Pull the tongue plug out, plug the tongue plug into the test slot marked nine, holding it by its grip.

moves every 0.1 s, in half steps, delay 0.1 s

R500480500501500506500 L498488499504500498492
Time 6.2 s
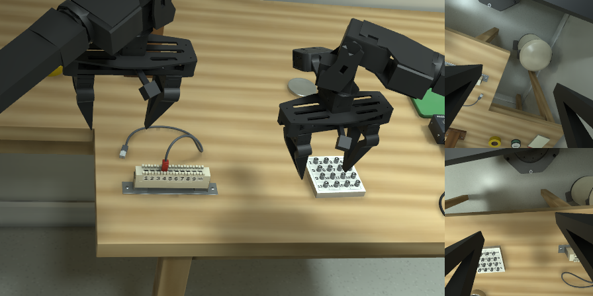C542 R564677434502600499403502477066 L495654420499600498402499478066

L506496515
L516510539507502498497
L527530568508502499500
L533548592513504500496
L535560604516504499500
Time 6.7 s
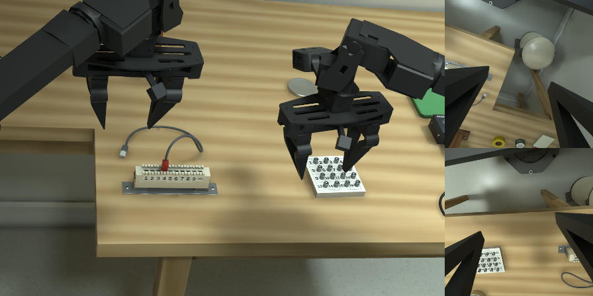C542 R564677434502600499403502477066 L499660427498600500402498479051

L535568606517504498496
L535572606517504498500
L533576605517504498496
L533580602516504499500
L534582598516504499497
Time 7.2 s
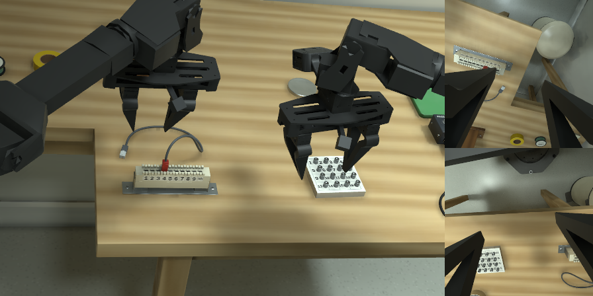C542 R564677434502600499403502477066 L506678447498600508402499482043

L533582595517506498500
L533582592517506498496
L528578586517504498500
L522572577514504498500
L516556562
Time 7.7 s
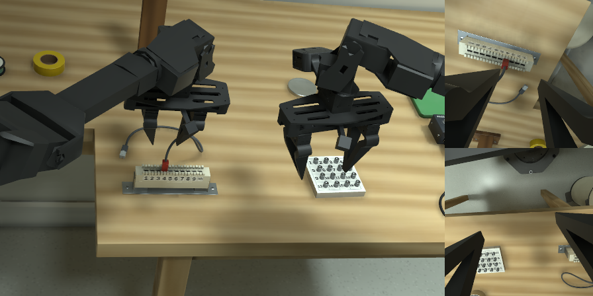C542 R564677434502600499403502477066 L512698462497599515401499486036

L511536548
L506512535
L502494524
hold
hold
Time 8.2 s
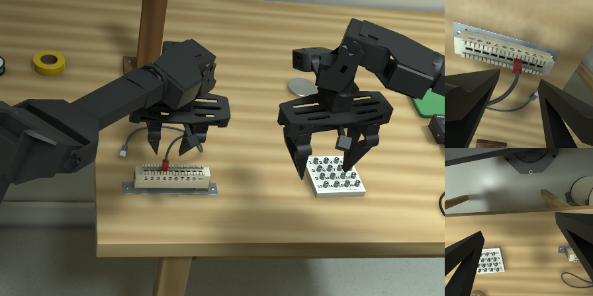C542 R564677434502600499403502477066 L513706467497599515401499487036

L500482513
L496500515505502494500
L494520518502502491496
L490538517500502490500
L490544517499502492493
L495534514
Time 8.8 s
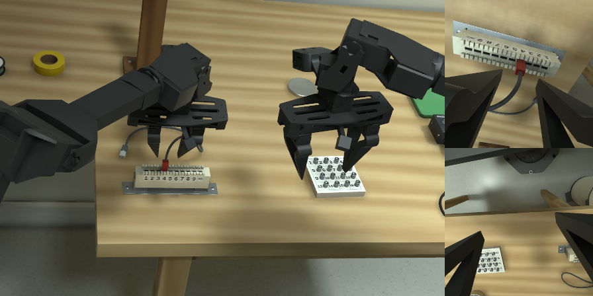C542 R564677434502600499403502477066 L513711469501599515401503488025

L500524510
L502510507
L501500506502500497500
hold
L499490504
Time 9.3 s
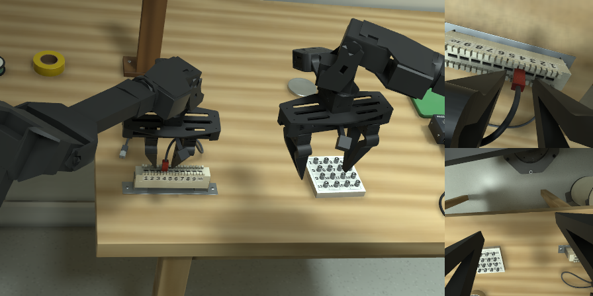C542 R564677434502600499403502477066 L513716470503599515401504489025

L499488504501500498475
hold
hold
L500484507504500498500
hold
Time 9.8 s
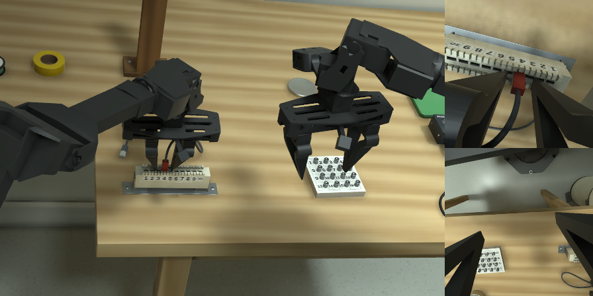C542 R564677434502600499403502477066 L513717470503599514401505489009

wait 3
L500450510508500496500
L500420513511500496500
L502402514512500494500
L505392514
L518408513509500494500
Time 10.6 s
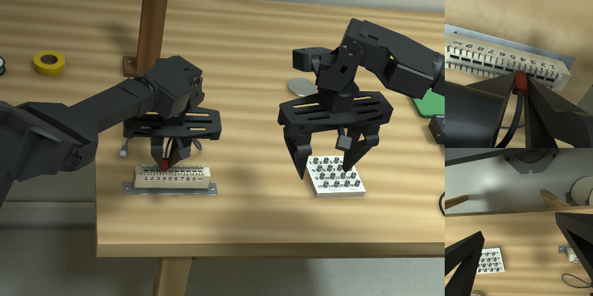C542 R564677434502600499403502477066 L513713470503599514401504488009

L533442512508500496500
L550470513
L562488511
L563490512504502498500
L556486512
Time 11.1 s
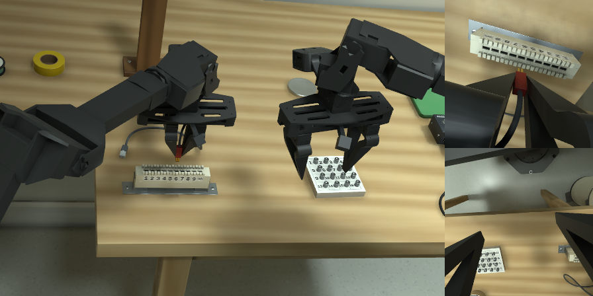C542 R564677434502600499403502477066 L520710471503599515401505488009

L540482513
L527480510
L517478510
hold
hold
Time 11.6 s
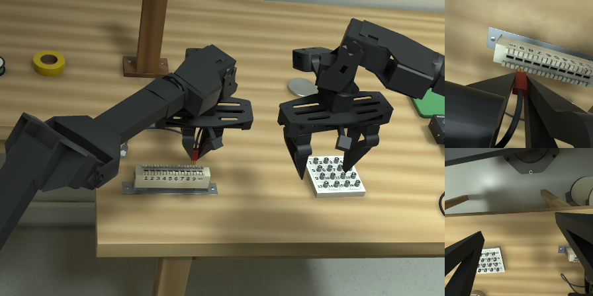C542 R564677434502600499403502477066 L525711472503599514401505489009

hold
L510486503504500498500
L511496498503500500500
L511498496
L510496497
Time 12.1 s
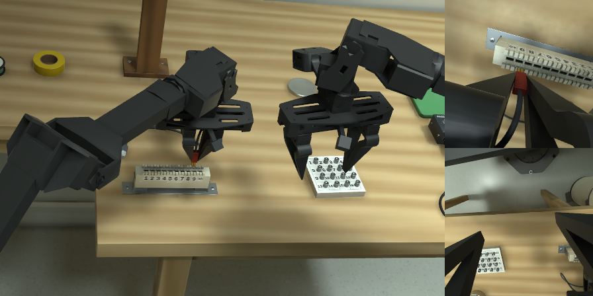C542 R564677434502600499403502477066 L525712472502599514401504488009

L508502496502502501500
L506506499500500500500
L506504499500500500500
hold
L506494499
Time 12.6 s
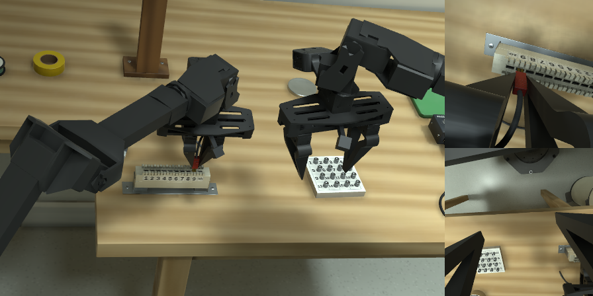C542 R564677434502600499403502477066 L525715471502599513401503489009

hold
L504496498
L501510498499500502500
L496528495496500502500
L493548490494500505500
L489560484490500507500
L488562483
L491546486
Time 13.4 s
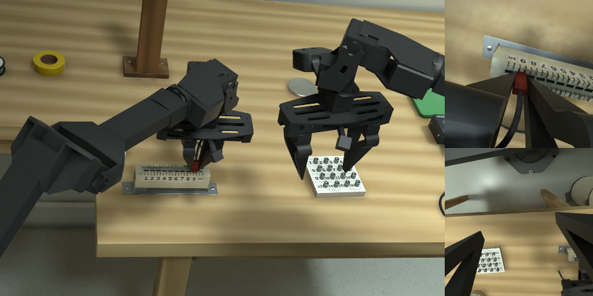C542 R564677434502600499403502477066 L526717471501599513401503489009

L497510498497498500500
L503474510505498496500
L503466512506498495500
hold
L505466514
hold
hold
L505464514506500495513
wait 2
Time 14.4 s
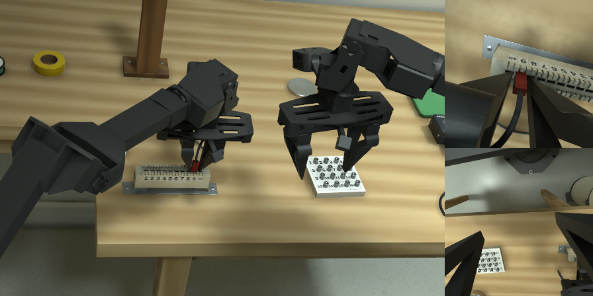C542 R564677434502600499403502477066 L526717472502599513401503489022

hold
L504468511508500496508
L506448509
L505422504509500494506
L502390491
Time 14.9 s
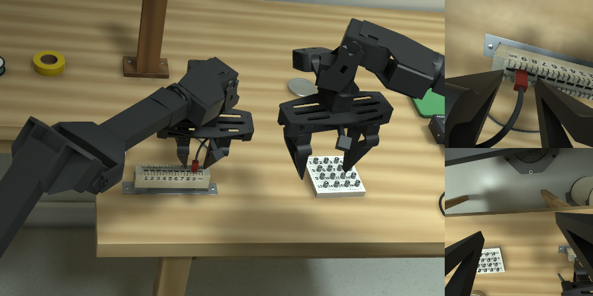C542 R564677434502600499403502477066 L525715471501599513401503489036

L493358480509502494504
L480334470
L469338462508500496500
L471374468
hold
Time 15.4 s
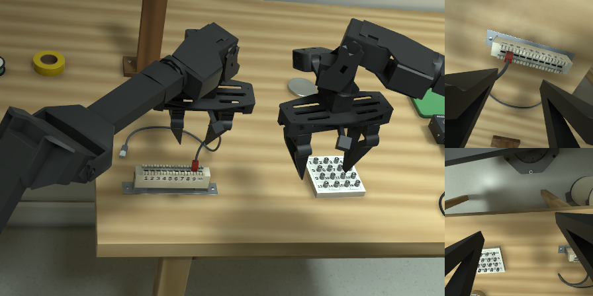C542 R564677434502600499403502477066 L521695466502599514401503489040

hold
hold
L494460501506500495500
hold
hold
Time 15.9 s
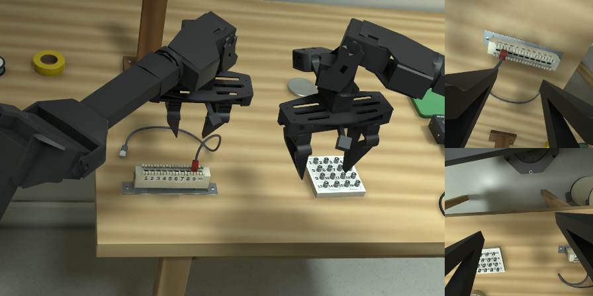C542 R564677434502600499403502477066 L521693465501599513401503489040

hold
hold
hold
hold
hold
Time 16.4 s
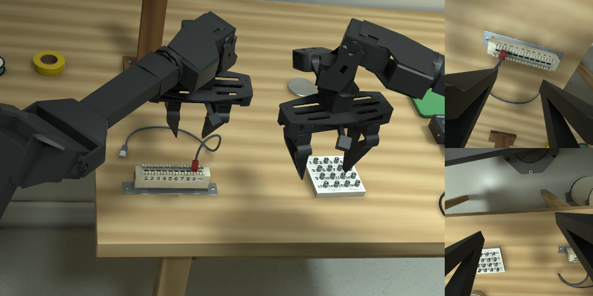C542 R564677434502600499403502477066 L520693465501599513401503489040

done
